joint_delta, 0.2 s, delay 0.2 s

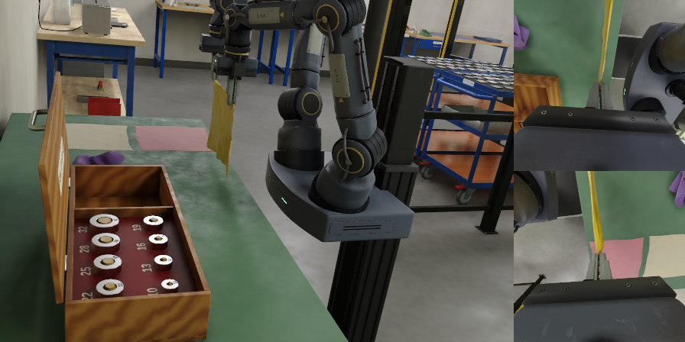R joints -12 -10 -9 106 -22 84 -84, 317 -298 271, 1 0 -100, 100 -1 1, 2. L joints -46 29 10 90 -16 79 -28, 320 -81 252, 0 0 -100, -100 0 0, 2. Torso joints 515. Base. Camera 723 1292 616, -32 -87 -37, -95 30 12

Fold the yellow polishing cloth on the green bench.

R499449509539494518507498 L477476511540510494535498 B500500500
